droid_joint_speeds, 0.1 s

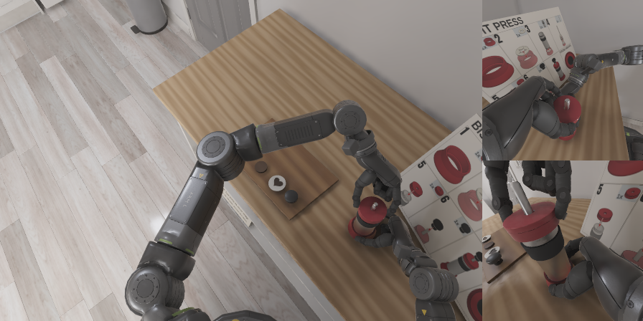R joints 72 14 -63 74 -91 47 -151, 555 127 882, -38 66 -64, 86 51 1, 58, tips 16 9 124, 24 79 125, 7 84 125, -10 43 56, -22 41 51. L joints 100 38 -79 66 130 -78 -11, 556 132 1010, -46 -36 -81, -62 78 0, 37, tips 16 -11 124, 16 -81 125, 6 -45 63, -10 -42 56, -22 -42 51. Torso joints 207. Base. Camera 224 -10 1804, 16 47 -87, 84 -52 -13

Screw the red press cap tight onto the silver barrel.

[0.00, 0.00, 0.00, 0.00, 0.00, 0.00, 0.01, 0.56, 0.000, 0.000, 0.000, 0.000, 0.000, 0.000, 0.000, 0.000, 0.000, 0.000, 0.000, 0.000, 0.000, 0.000, 0.000, 0.07, -0.83, 0.07, -1.40, 0.02, -1.22, -1.15, 0.77, 0.000, 0.000, 0.000, 0.000, 0.000, 0.000, 0.000, 0.000, 0.000, 0.000, 0.000, 0.000, 0.000, 0.000, 0.000, 0.000, 0.000, 0.000, 0.00]
